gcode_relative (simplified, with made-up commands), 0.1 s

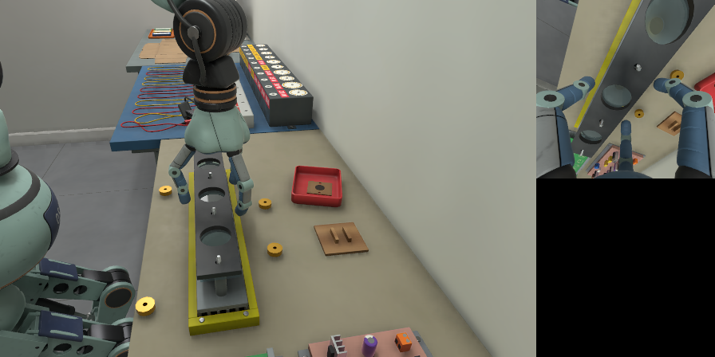R 308 -281 87, -1 0 -100, 96 -29 -1, 90, tips 0 -56 147, 45 26 147, -44 26 147. Base. Camera 142 -744 414, 41 75 -52, 88 -47 1

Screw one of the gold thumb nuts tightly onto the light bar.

G91 G1 X0.0 Y0.0 Z0.0 A0.0 B0.0 C0.0 S87.8
